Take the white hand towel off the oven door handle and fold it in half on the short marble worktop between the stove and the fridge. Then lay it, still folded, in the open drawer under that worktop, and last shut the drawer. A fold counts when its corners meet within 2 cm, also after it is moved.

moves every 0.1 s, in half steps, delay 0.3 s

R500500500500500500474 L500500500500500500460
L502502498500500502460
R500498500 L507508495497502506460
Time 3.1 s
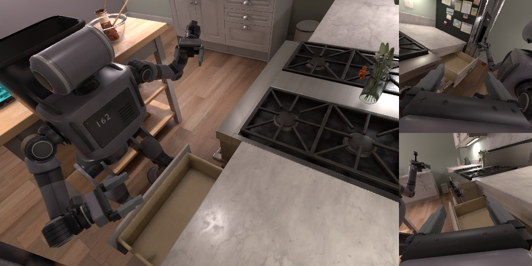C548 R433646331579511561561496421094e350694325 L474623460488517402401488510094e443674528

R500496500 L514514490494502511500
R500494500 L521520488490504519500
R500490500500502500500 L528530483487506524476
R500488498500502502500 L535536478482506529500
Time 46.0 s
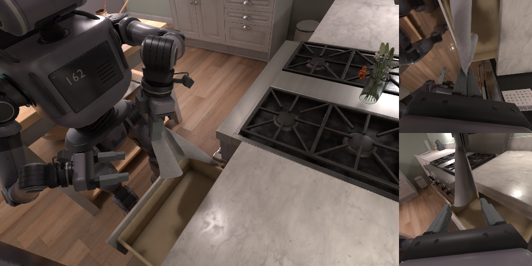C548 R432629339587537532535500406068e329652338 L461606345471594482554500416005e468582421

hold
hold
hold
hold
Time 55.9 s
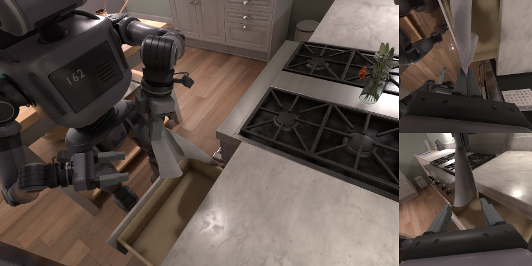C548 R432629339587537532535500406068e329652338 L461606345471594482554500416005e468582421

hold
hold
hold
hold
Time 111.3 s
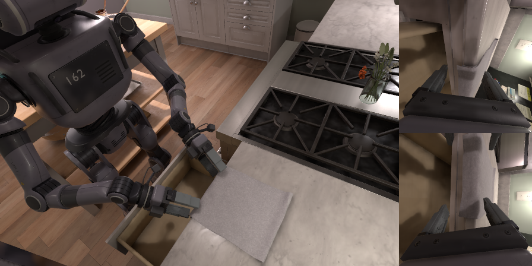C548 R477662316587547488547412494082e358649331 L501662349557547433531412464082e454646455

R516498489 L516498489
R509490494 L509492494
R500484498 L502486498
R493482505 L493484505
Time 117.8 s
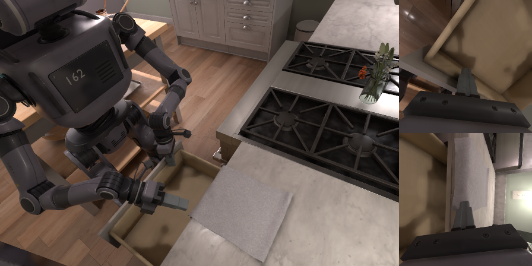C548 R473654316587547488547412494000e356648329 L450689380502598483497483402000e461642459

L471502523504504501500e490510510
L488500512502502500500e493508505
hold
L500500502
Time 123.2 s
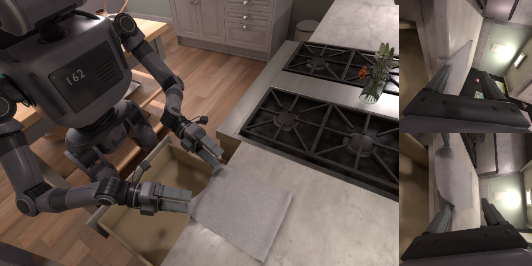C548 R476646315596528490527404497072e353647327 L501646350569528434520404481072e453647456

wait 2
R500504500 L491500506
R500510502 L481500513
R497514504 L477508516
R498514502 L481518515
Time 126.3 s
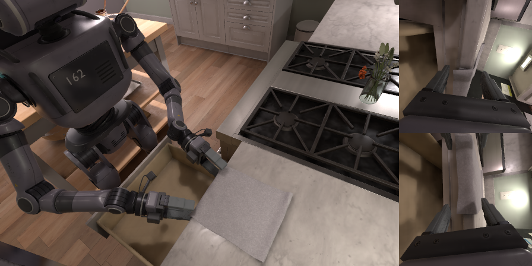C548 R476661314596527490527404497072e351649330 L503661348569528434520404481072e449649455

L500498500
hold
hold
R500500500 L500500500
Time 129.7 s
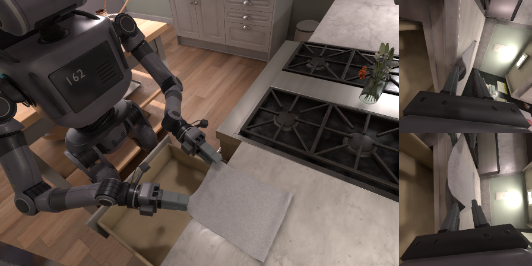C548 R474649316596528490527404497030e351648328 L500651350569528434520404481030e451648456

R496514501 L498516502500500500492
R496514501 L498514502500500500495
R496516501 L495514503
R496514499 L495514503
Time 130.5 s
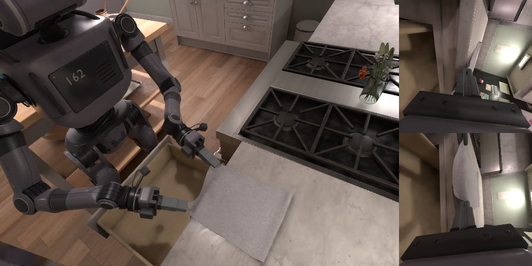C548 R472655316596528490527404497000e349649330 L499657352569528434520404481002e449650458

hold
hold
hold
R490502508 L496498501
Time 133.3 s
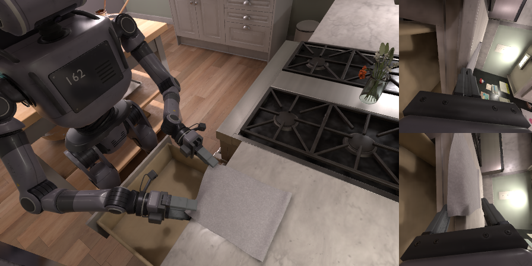C548 R478656313596528490528404497072e355648330 L497658353569528434520404481002e448651459

hold
hold
hold
R498498502500500500486
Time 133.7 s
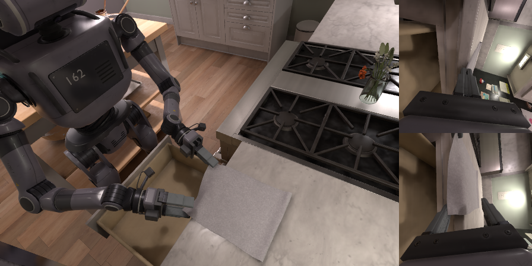C548 R476655314596528490528404497072e353649330 L497658353569528434520404481002e448651459

R497498504500500500472
R496504501
R496510501500500500470
R496514501
R496514501500500500486
R496514499
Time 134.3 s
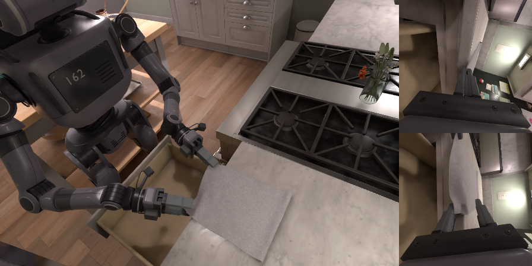C548 R475655315596528490528404497044e352649331 L497658353569528434520404481002e448651459

R496514499500500500484
R496514501
R496516501
R498512502
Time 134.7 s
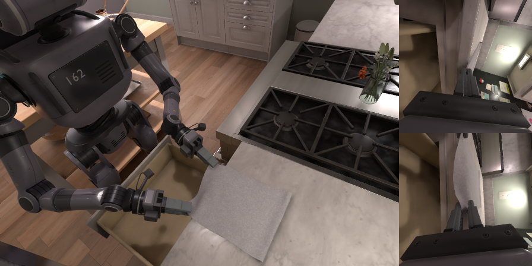C548 R474658315596528490528404497016e351650331 L497658353569528434520404481002e448651459

R498510500
R498508500
R498506500
hold
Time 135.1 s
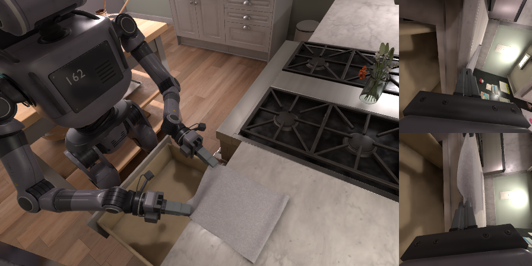C548 R474661315596528490528404497002e350650331 L497658353569528434520404481002e448651459

R498502500
R498500500 L500498500
R498494502 L500496500
R495478503 L500490500
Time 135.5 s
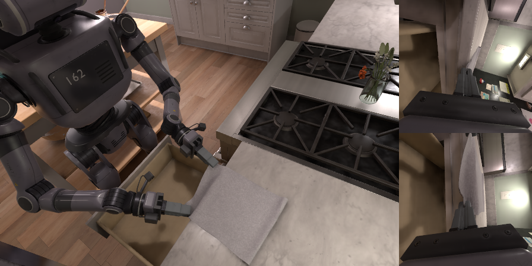C548 R473662315596528490528404497002e350650332 L497658353569528433520404481002e448651459

R493464505 L500484500
R493454503 L498472502
R496450501 L500462502
R500446498 L502456500
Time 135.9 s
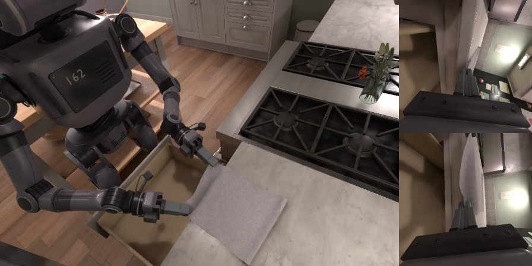C548 R473660315596528490528404497002e349650332 L497657353569528433520404481002e448651459

R502450498 L502456498
R502470498 L500474498
L500490500
hold
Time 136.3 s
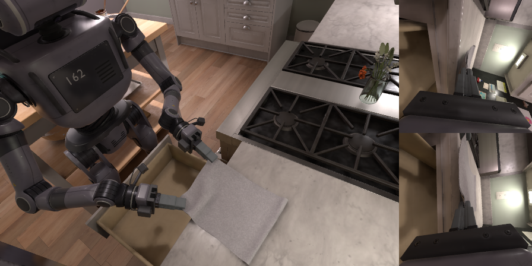C548 R472650316596528490528404497002e350650331 L497649353569528434520404481002e450649459

hold
R500500500
hold
R500502500 L500504500
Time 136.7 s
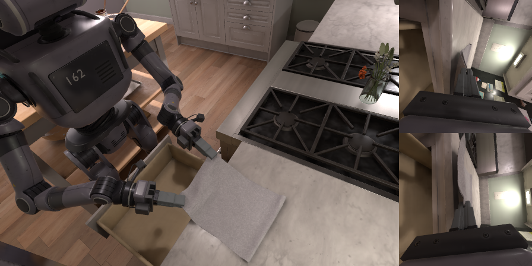C548 R472646315596528490528404497002e350649330 L497646353569528434520404481002e451649458

R497512504 L498514502
R493528505 L493526503
R491538506 L491536504
R491540506 L491542504
R491536506 L493538505
R493528507 L495530503
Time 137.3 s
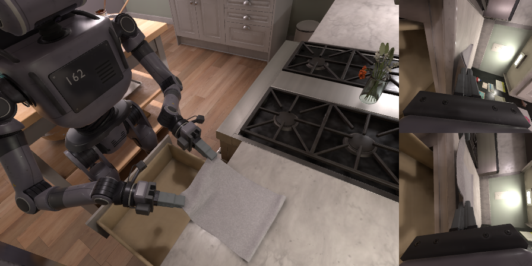C548 R472648316596528490528404497002e349650330 L497649353569528434520404481002e450650459

R495516503 L498516502
hold
hold
L500500500
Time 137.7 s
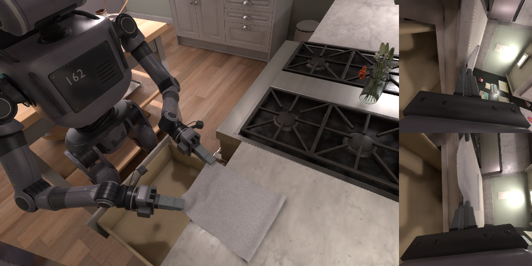C548 R470656317596528490528404497002e346651333 L495657354569528434520404481002e447652461

R500500500500500500510 L500500500500500500510
hold
hold
hold
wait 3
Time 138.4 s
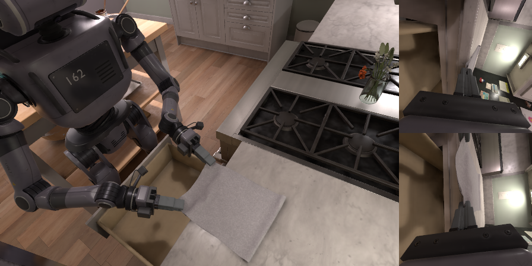C548 R469657317596528490528404497011e346651333 L495657354569528433520404481002e447652461

R496498501 L498500502
R493498505 L495498503
R488498508 L493498505
R488498508 L493498505
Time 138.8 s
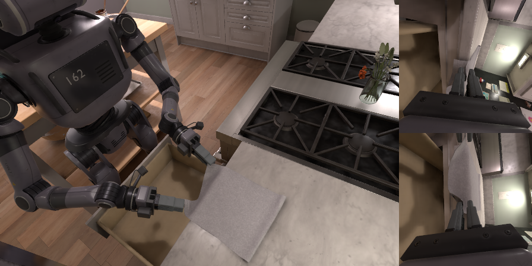C548 R469657317596528490528404497012e346651333 L495657354569528433520404481012e447652461

R488498508 L495500505
R491498506 L495500505
hold
hold
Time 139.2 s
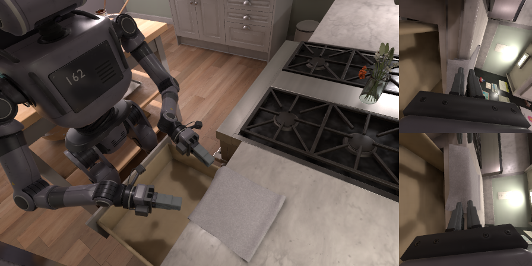C548 R467656319596528490528404497012e344652334 L494657355569528433520404481012e446652462

hold
R500502500500500500488 L500498500500500500488
hold
hold
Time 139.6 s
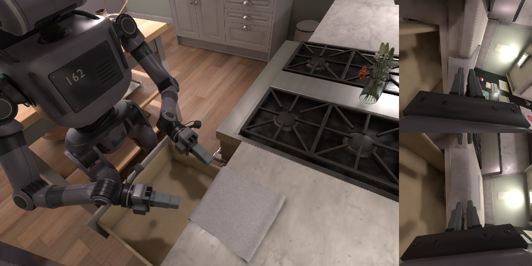C548 R466656320596528490528404497012e343652334 L493657356569528433520404481012e446652462

hold
hold
hold
hold
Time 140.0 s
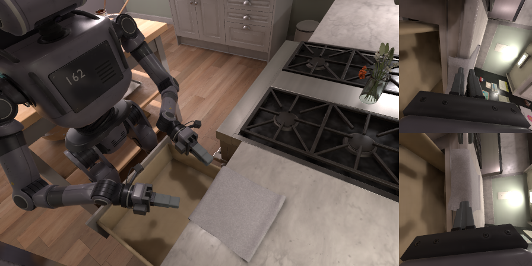C548 R466656320596528490528404497000e343652334 L493657356569528433520404481000e446652462

hold
hold
hold
hold
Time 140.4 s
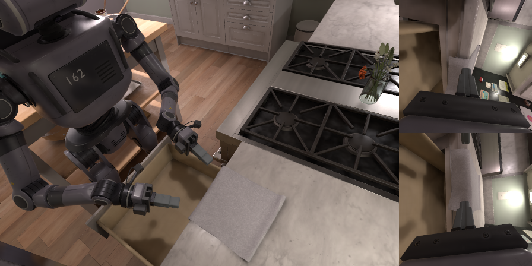C548 R466656320596528490528404497000e343652334 L493657356569528433520404481000e446652462

hold
hold
R502504500500500498540 L502504498498498498540
R504510499499500494540e501508514 L505508497495496495540
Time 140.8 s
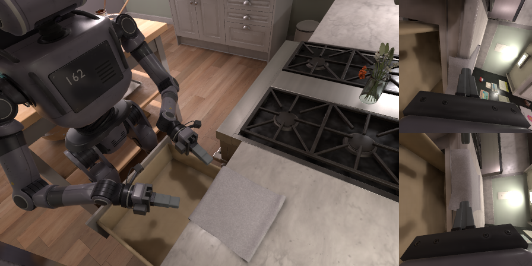C548 R466656320596528490528404497000e343652334 L493657356569528433520404481000e446652462

R506516499500500492540e501510518 L503510496495496495540
R506518499500500492540e501506514 L503510496495496493540
R506518499500500492540e502502509 L505510497493496493540
R506518499498500491540e501502504 L505512495493496493540
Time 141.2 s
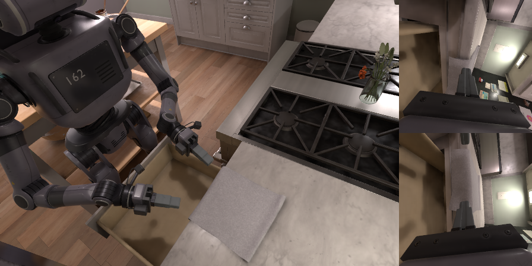C548 R467657320596526490526403497000e343652336 L494657355571526434519403483000e445653462

R508518500498500489524e504500501 L505510495493496495540
R513520496500500490500e507498493 L507512493493496493524
R521524488500500490500 L519514487493498493500
R531526477500500490500 L528514479493500493500
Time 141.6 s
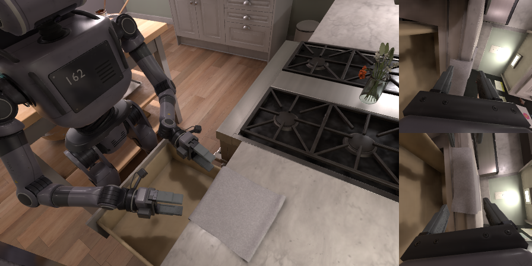C548 R468661319598520490520402498080e343653338 L494660354574519435514402487069e441654460

R536518472499500494500 L535508474
R537506474 L535504474498500498500
R537500476 L533500476
R532500480 L528500481
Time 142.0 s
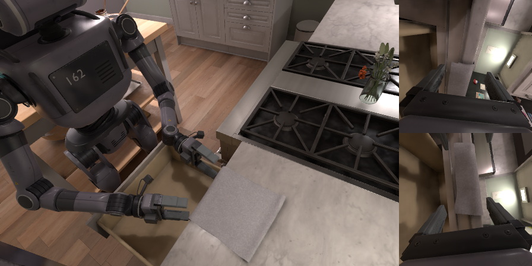C548 R472666317599512490512401499094e347651333 L498662352575512435509401493093e440654457

R519496487 L517496487
R505492495 L507492497
R500490500 L502488500
R498490502 L500490502
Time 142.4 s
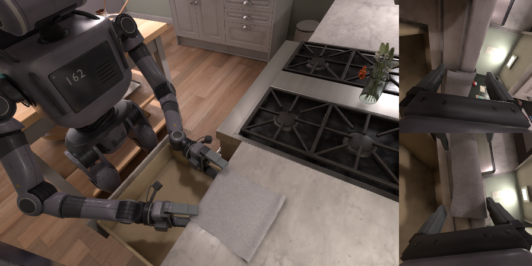C548 R480667311599511490511401499094e356647327 L505663347576510435508401493093e443651451

R493492505 L495492505
R488494508 L488496508
R484494511 L484496511
R483494513 L484494511
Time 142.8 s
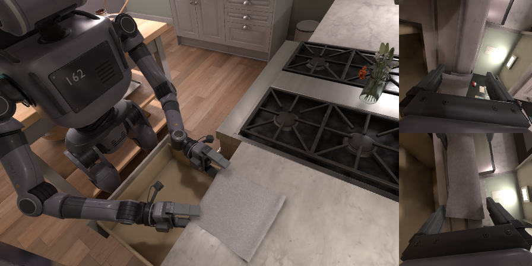C548 R481665311599511490511401499094e356646327 L506661346576510435508401493093e444650450

R484492511 L484494511
R484488509 L486492512
R486486508 L488490510
R491484506 L488488508e504500511
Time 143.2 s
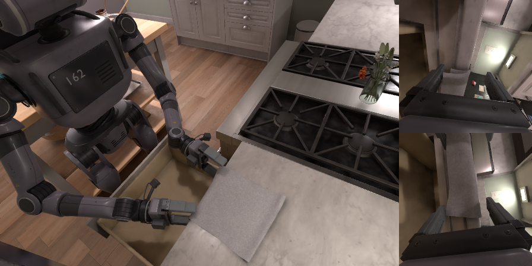C548 R477664313599511490511401499094e352649329 L503660348575511435508401493093e443652453

R495486505 L493488505
R498486502 L497488504
L500492502
hold
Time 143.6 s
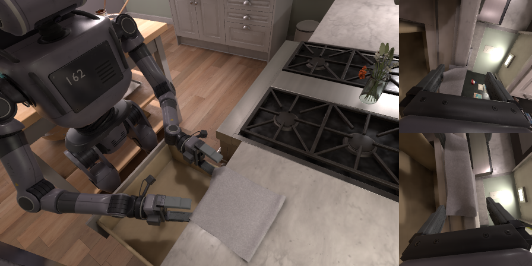C548 R475661315599511490511401499094e349650332 L500658350575511435508401493093e442652456

R500500500 L500500500
hold
L500500500500500500484
R505506497
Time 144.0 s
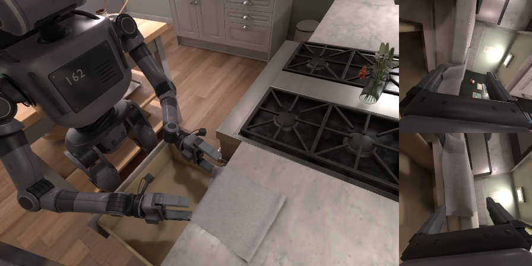C548 R474659315599511490511401499094e349651333 L500656351575510435508401493093e443652456

R510514492 L500502500500500500468
R514520488 L500508500
R517522487 L498514500500500500460
R519522487 L498514500500500500484
R518520489 L498516500500500500479
R516516491 L498518502
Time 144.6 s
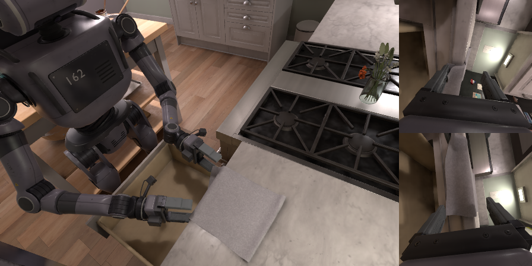C548 R476661314599511490511401499094e351649330 L500657351575511435508401493062e443652456

R514510490 L498516502500500500485
R512502492 L498516500
R507496495 L498518500500500500485
R502490498 L498518502
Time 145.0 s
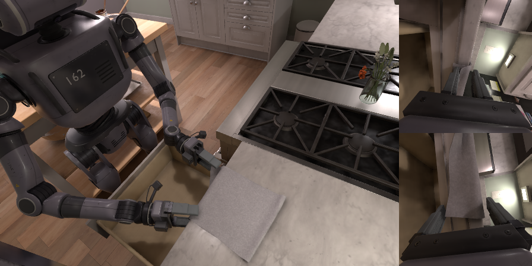C548 R480666311599511490511401499094e355646327 L499660351576511435508401493030e442653456

R500486500 L500516502
R500488500 L500516500
R500490500 L498514500
R498492502 L498512500
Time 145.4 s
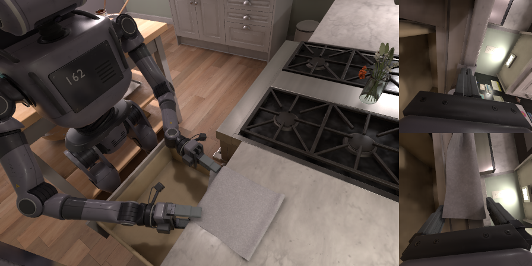C548 R481665310599511490511401499094e357645326 L499664351576510435508401493002e441653456

R495494505 L500508502
R488496508
R484494511
R481492513 L500500500
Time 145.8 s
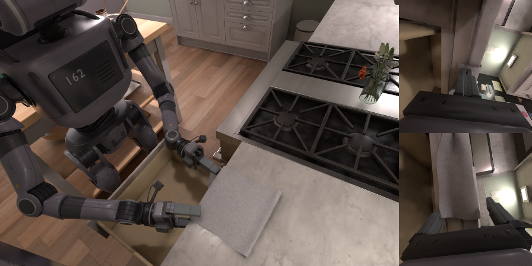C548 R481663310599511490511401499094e357646326 L499667351576510435508401493002e440653456

R481490513
R482490511
R484488509
R488488508
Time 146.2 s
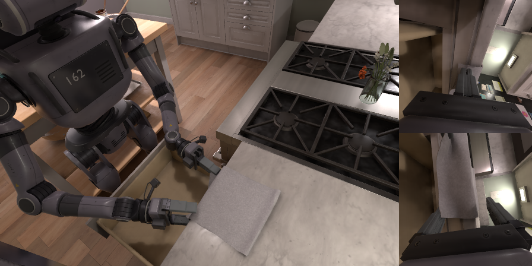C548 R478661312599511490511401499094e353648329 L499667351575511435508401493002e440653456

R491490504
hold
hold
hold
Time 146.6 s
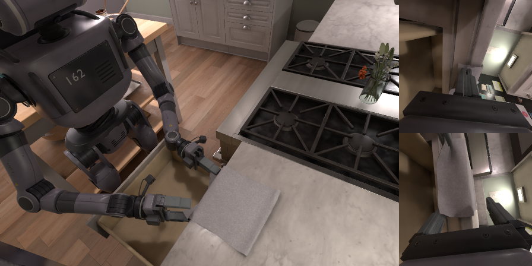C548 R475659314599511490511401499094e349650332 L499667351576510435508401493002e440653456

hold
R500500502500500500484
hold
R502500502
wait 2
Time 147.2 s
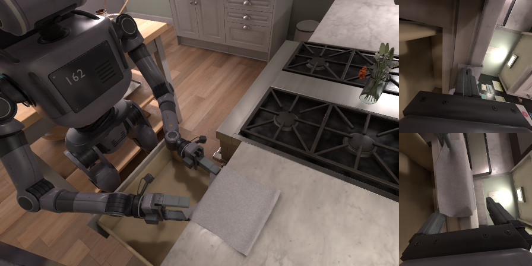C548 R474658315599511490511401499094e349651332 L499667351576510435508401493002e440653456

hold
R500504500500500500484
R498510500
R498516500500500500484
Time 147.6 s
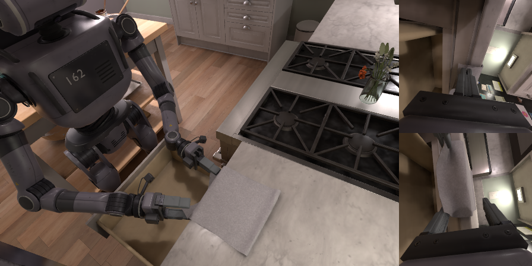C548 R474658315599511490511401499078e349651333 L499667351576510435508401493002e440653456

R498516500
R498518502500500500484
R498518502
R498518500500500500485
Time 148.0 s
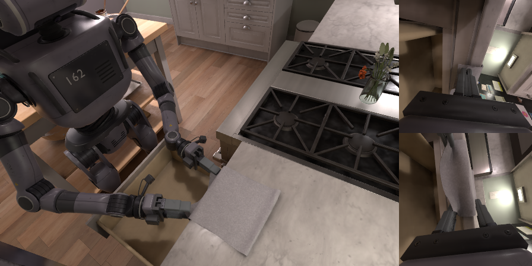C548 R474661315599511490511401499046e349651332 L499667351576510435508401493002e440653456

R498516500
R498518500500500500485
R498516500
R500516500
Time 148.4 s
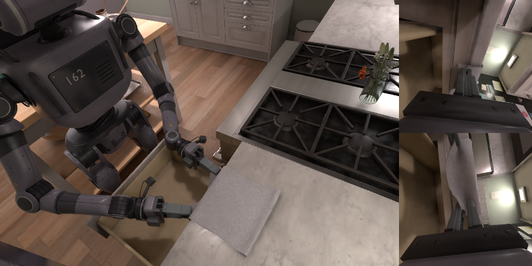C548 R474665315599511490511401499015e349650331 L499667351576510435508401493002e440653456

R500514502
R500512502
R498510500
hold
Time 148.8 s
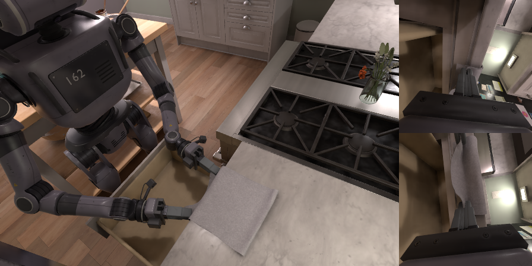C548 R473668315599511490511401499003e349650331 L499667351576511435508401493002e440653456

R500502500
R500498502 L500496500
R495490503 L497492504
R491478506 L493480507
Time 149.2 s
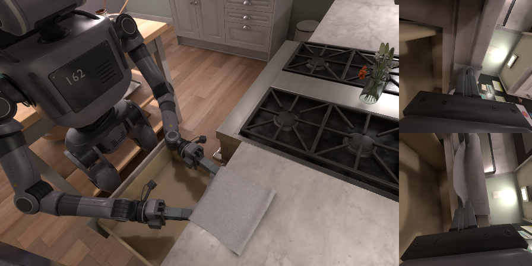C548 R473670315599511490511401499003e349649330 L499667351576511435508401493002e440653456

R486462510 L488468508502500502500
R486446510499500504500 L490452508
R489432506501500506500 L495440507503500505500
R498422498500500508500 L502430502505500505500
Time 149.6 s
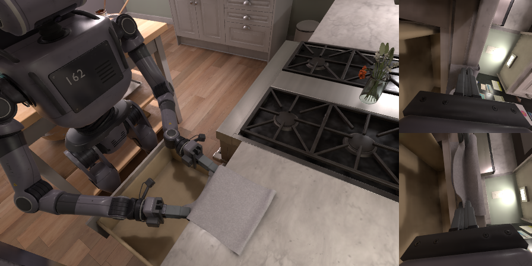C548 R472666316599511490511401499003e347650331 L498664352575511435508401493002e440654457

R512416490500500508500 L509422494507500505500
R524412482500500508500 L521420486507500507500
R535414476500500508500 L531420477507502507500
R537424474500500508500 L533428476505502505500
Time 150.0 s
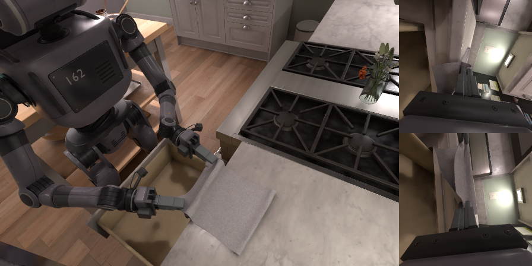C548 R471652317598516490516401499003e346653337 L497651353575515436512401490002e442653458

R537438476501502506500 L533440478503500505500
R526458482 L523462484504500503500
R512480492500500502500 L512482492
hold
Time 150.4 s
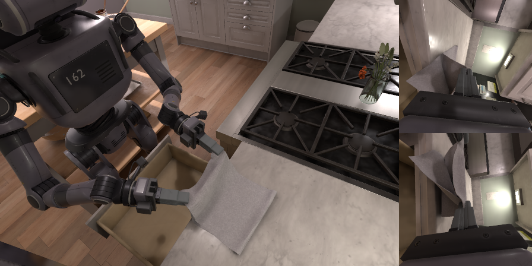C548 R478634312597522490522402498003e357650333 L503635348574521436516402486002e451647451

hold
hold
hold
hold
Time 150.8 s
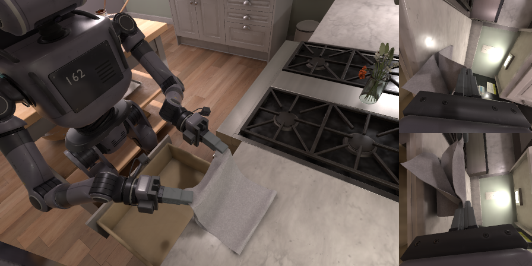C548 R480630310597523490523403498003e363647330 L506631347574523436517403485002e454644448

R488520508500500498500 L491508506
R474540518 L483516513498500500500
R465556524501500496500 L476524518496498497500
R463562524499500494500 L474532520497498495500
R465566522499500494500 L472544519497500495500
R468566520499500494500 L472550519495500495500
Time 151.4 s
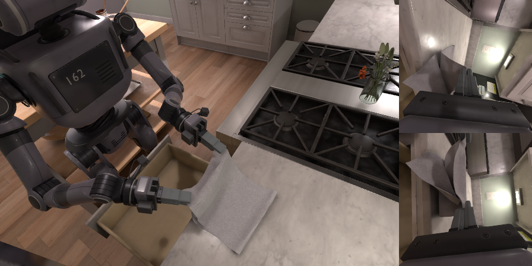C548 R478635312597522490522402498003e359649332 L504633348574522436517402486002e453645449

R477564516499500494500 L476554518495498495500e472522531
R486564510499500494500 L479558514495498495500
R495560503499500494500 L482562509497500495500
R502558498501500494500 L485564505497500495500
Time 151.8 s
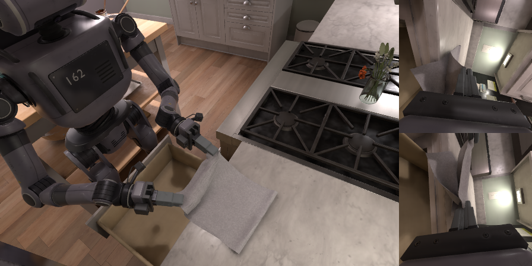C548 R470648317598518490518402498003e347653337 L498641352575518436513402489002e446651455

R511550494501500496500 L494560499
R516542491 L503558493498500498500
R518532489500500498500 L512550488
R516526489 L517546487498500500500
